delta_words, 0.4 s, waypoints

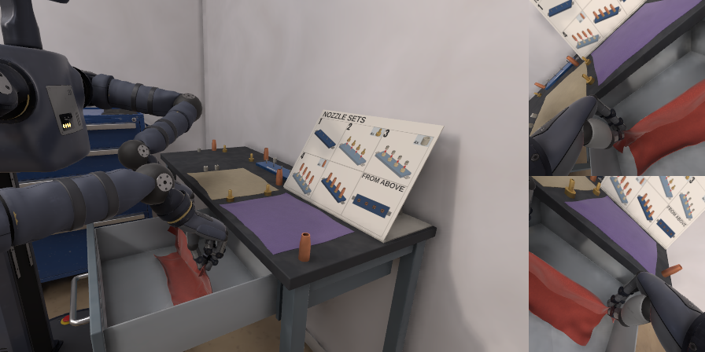R -113 374 564, -3 100 -2, 86 3 51, 0, tips 16 37 125, 24 48 125, 8 49 126, -10 43 56, -22 41 51. L -220 376 758, -2 100 -1, -86 -3 -50, 0, tips 13 -39 125, 24 -48 125, 7 -53 126, -10 -43 56, -22 -42 51. Base. Camera 1147, 1 30 96, 100 -3 0

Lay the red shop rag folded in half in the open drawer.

R right 33 down 43 away 20 tipaway 2 tipright 4 open 1t502524490i496489495m497489494r500500500l501499500 L right 29 down 42 away 17 tipaway 2 tipright 4t504476491i497508496m498512494r500500500l500500500 B500500500
